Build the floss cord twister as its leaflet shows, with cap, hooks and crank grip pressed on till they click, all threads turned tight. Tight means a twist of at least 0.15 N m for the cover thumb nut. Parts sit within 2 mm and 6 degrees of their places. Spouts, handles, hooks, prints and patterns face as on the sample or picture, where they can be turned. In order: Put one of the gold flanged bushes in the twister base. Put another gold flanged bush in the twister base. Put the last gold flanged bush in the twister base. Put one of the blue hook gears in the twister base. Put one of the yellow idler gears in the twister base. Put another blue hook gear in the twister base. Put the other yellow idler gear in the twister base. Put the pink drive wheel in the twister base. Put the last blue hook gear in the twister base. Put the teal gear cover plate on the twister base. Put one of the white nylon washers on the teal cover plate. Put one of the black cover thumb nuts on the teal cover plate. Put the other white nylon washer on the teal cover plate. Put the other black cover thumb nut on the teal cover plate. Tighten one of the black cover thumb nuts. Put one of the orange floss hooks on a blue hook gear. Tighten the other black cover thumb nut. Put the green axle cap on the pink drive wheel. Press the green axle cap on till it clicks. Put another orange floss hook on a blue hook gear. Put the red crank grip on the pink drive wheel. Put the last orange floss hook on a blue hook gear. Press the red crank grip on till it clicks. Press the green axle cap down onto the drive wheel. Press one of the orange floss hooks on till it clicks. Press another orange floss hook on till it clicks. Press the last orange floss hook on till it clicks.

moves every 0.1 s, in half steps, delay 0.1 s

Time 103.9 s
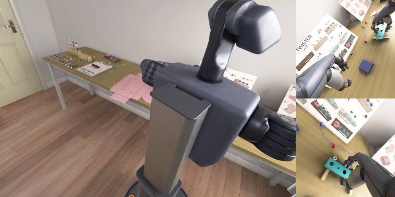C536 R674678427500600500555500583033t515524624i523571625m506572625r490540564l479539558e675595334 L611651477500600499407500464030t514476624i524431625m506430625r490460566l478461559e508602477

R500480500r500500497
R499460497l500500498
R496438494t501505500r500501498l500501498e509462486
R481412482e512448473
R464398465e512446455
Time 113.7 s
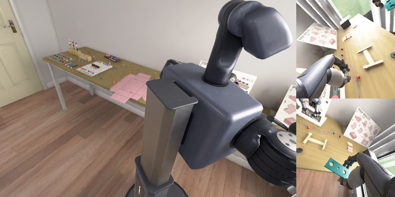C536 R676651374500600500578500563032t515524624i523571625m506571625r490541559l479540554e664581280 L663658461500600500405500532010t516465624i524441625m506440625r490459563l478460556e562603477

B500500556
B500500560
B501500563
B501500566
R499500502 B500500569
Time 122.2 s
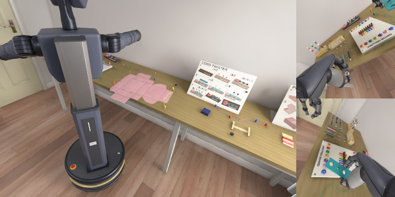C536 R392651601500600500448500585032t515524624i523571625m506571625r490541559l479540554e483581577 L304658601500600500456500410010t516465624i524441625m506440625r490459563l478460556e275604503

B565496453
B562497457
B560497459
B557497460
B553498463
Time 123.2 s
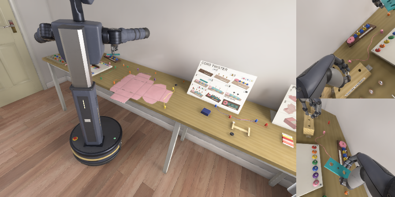C536 R421651654500600500476500597032t515524624i523571625m506571625r490541559l479540554e501581603 L337658680500600500431500427010t516465624i524441625m506440625r490459563l478460556e280604595

B531499480
L499498497 B527500484
R498498499 B522500487
B518500489
B513500490
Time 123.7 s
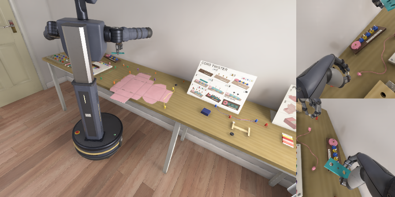C536 R430651665500600500483500599032t515524624i523571625m506571625r490541559l479540554e506581610 L348658697500600500427500432010t516465624i524441625m506440625r490459563l478460556e285604616

B508500493
L499498497 B504500496
hold
hold
hold
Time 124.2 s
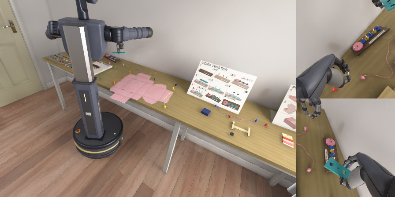C536 R431650667500600500484500599032t515524624i523571625m506571625r490541559l479540554e507581611 L349658699500600500426500433010t516465624i524441625m506440625r490459563l478460556e285604619

hold
hold
hold
hold
R494500504500504500500
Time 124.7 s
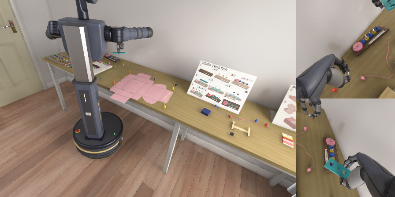C536 R431650667500600500484500599032t515524624i523571625m506571625r490541559l479540554e507581610 L350658699500600500426500433010t516465624i524441625m506440625r490459563l478460556e286604619

R486500514500510500500
R474502529500524500500
R463502542500540500500
R455504552500552500500
R450504554501560498500e405512567
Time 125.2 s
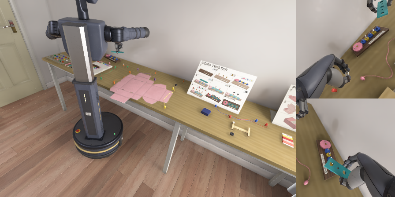C536 R424651675499600500511500599032t515524624i523571625m506571625r490541559l479540554e495584621 L350658699500600500426500433010t516465624i524441625m506440625r490459563l478460556e286604620

R450510554501562498500
R450516554501562498500
R457532546500558500500
R467542537502548501500
R483540522503530499500
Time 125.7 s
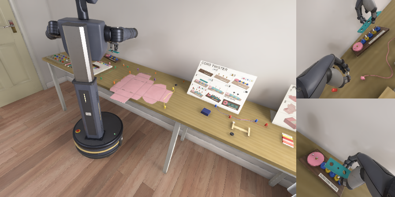C536 R412658688500600500560501580032t515524624i523571625m506571625r490541559l479540554e468591633 L349658699500600500426500433010t516465624i524441625m506440625r490459563l478460556e286604620

R495528507501516498500
R500514500
hold
hold
hold
R502510501502500501500e500498500
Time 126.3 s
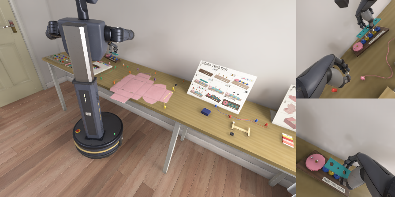C536 R411661689501600500566500575032t515524624i523571625m506571625r490541559l479540554e464594633 L350658699500600500426500433010t516465624i524441625m506440625r490459563l478460556e286604620

R502520501
R500524500499502502500
R500524500
R500520500
R501514498
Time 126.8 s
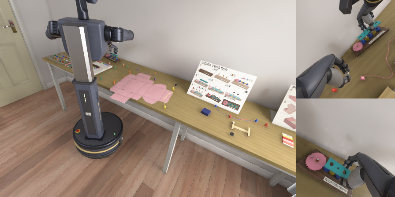C536 R411667689500600500567500575032t515524624i523571625m506571625r490541559l479540554e463596633 L350658699500600500426500433010t516465624i524441625m506440625r490459563l478460556e286604620

R501508498
R500506500
R500506500
R500508500
R500510500
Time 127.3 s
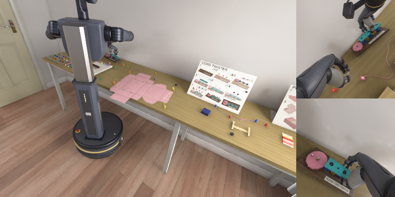C536 R411669689500600500567500575032t515524624i523571625m506571625r490541559l479540554e463598633 L350658699500600500426500433010t516465624i524441625m506440625r490459563l478460556e286604620

R500510500
R501508498
R501506498
R500510500
R500514500
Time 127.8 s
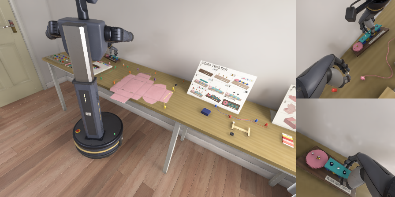C536 R411671689500600500567500575032t515524624i523571625m506571625r490541559l479540554e462599632 L350658699500600500426500433010t516465624i524441625m506440625r490459563l478460556e286604620

R500510500
hold
hold
Rt500504499i500498500m500499500
R500496500t500501500i500499500 L500498500
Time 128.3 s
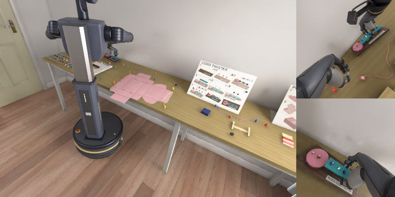C536 R411673689500600500567500575033t515524624i524571625m506571625r490541559l479540554e462600632 L350658699500600500426500433010t516465624i524441625m506440625r490459563l478460556e286604620

R500490500t500499500i500501500m500501500 L507498498
R500482500t500498500i500502500m500502500 L513498499
R501470498t500497500i500504500m500504500 L529500496
R501452498t500496500i500505500m500505500e511468506 L543498495500498500500
R503426499500496500500t500495500m500503500r500500502l500500502 L560496493500496500500
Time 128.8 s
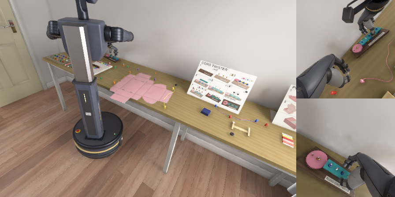C536 R411667689499600500567500575040t515520624i524575626m507575625r490541559l479540554e463596633 L355658699500600500426500433010t516465624i524441625m506440625r490459563l478460556e288604621

R508404496500492500500r500499505l500499504 L574494491500496500500
R517388489500486500500m500501500 L585494489500496500500
R526382482500480500500r500499504l501499503e557432491 L588494488500496500500
R538384473500476500500l500500502e569432481 L588496488500496500500
R549392465500472500500r500500502e582438469 L587498490500496500500
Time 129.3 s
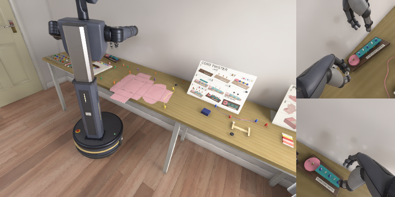C536 R416638686499600501555500583045t515517624i524577625m507577625r490540565l479539558e477580631 L377657696500600499429500430010t516465624i524441625m506440625r490459563l478460556e299605627

R562404455498466499500l500500501e595446452 L587500490502494501500
R573416448498460499500e605456437 L588504488502494501500e558510522
R581434443498456499500e614472417 L587508490500496500500e563502519
R586458440500454500500e614484401 L582514492500496500500
R573510446500458500500 L566528490500496500500
